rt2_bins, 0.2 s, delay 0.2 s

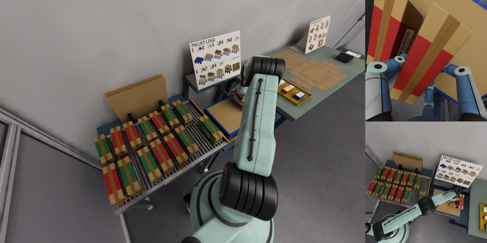R 403 -567 65, 0 -26 -97, 0 97 -26, 48, tips 0 -48 147, 14 19 142, -14 19 142. Base. Head -31 55. Camera 33 171 748, 49 -30 -82, -52 -85 0

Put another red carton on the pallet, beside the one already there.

0 128 128 128 128 128 128 196 128 128 128 128 128 128 128 128 128 128 128 128 128 128
